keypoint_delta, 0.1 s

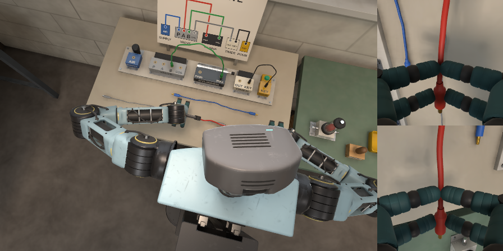R 369 1050 259, 8 94 33, 22 -34 91, 0, tips 19 -7 109, 19 8 109, -19 12 108, -19 -12 108. L -29 1051 356, 8 94 33, -23 34 -91, 0, tips 19 7 108, 19 -8 108, -19 -12 108, -19 12 108. Base. Camera 1136, 0 96 27, 100 0 0

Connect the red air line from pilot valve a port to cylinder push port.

R503501499500500501500500501t500508494i500488491m500490492r500510492 L503499499500501501500501501t500494494i500510491m500510492r500490493 B500515500
